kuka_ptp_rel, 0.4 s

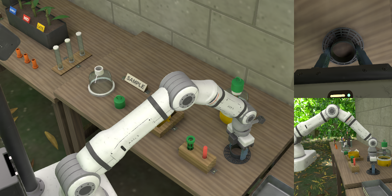R joints 0 58 79 0 43 0, 700 -1 17, 0 0 -100, 0 -100 0, 60. Torso joints 551. Camera -85 -791 1371, 32 64 -70, 88 -48 -4

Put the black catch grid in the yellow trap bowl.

PTP_REL {A1 -0.15, A2 -1.43, A3 0.73, A4 -0.01, A5 0.67, A6 0.15}
GRIP(53.3)
